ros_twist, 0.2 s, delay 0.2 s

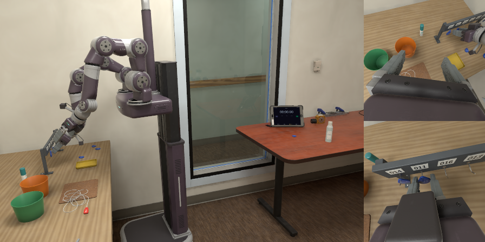R 532 -154 152, 74 -9 -67, -11 -99 1, 31. L 441 156 319, 58 -41 -70, -61 -79 -4, 94. Base. Camera 322 1496 710, -33 -90 -27, -93 36 -5

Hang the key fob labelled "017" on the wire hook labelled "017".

right_twist: {linear: {x: -0.024, y: 0.001, z: 0.019}, angular: {x: 0.05, y: 0.71, z: 0.00}}
right_gripper: {position: 0.027}
left_twist: {linear: {x: 0.000, y: 0.000, z: 0.000}, angular: {x: 0.00, y: 0.00, z: 0.00}}
left_gripper: {position: 0.094}
cmd_vel: {linear: {x: 0.000, y: 0.000}, angular: {z: 0.00}}
